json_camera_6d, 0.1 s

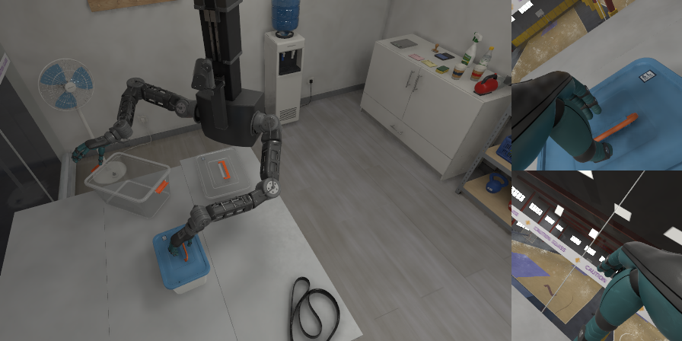R -798 -43 1468, -48 85 20, -55 -12 -83, 96, tips 15 -12 123, 21 106 124, 4 106 125, -13 107 122. L -337 350 1412, -2 69 72, 91 -28 30, 46, tips 15 -16 124, 21 -78 125, 4 -78 125, -13 -78 121. Base. Camera 2159, -3 -72 -70
{"right": {"position": [-0.798, -0.043, 1.468], "rotation": [0.678, 0.513, -0.526, -0.552, -0.116, -0.826], "gripper": 0.096, "thumb": [0.015, -0.012, 0.123], "index": [0.021, 0.106, 0.124], "middle": [0.004, 0.106, 0.125], "ring": [-0.013, 0.107, 0.122]}, "left": {"position": [-0.337, 0.350, 1.412], "rotation": [-0.411, -0.663, 0.626, 0.911, -0.284, 0.298], "gripper": 0.046, "thumb": [0.015, -0.016, 0.124], "index": [0.021, -0.078, 0.125], "middle": [0.004, -0.078, 0.125], "ring": [-0.013, -0.078, 0.121]}, "base": [0.000, 0.000, 0.000]}

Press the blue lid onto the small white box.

{"right": {"position": [-0.797, -0.043, 1.468], "rotation": [0.679, 0.513, -0.526, -0.552, -0.115, -0.826], "gripper": 0.096, "thumb": [0.015, -0.012, 0.123], "index": [0.021, 0.106, 0.124], "middle": [0.004, 0.106, 0.125], "ring": [-0.013, 0.107, 0.122]}, "left": {"position": [-0.337, 0.349, 1.411], "rotation": [-0.418, -0.657, 0.628, 0.909, -0.310, 0.280], "gripper": 0.047, "thumb": [0.015, -0.016, 0.124], "index": [0.021, -0.078, 0.125], "middle": [0.004, -0.078, 0.125], "ring": [-0.013, -0.078, 0.121]}, "base": [0.000, 0.000, -0.001]}
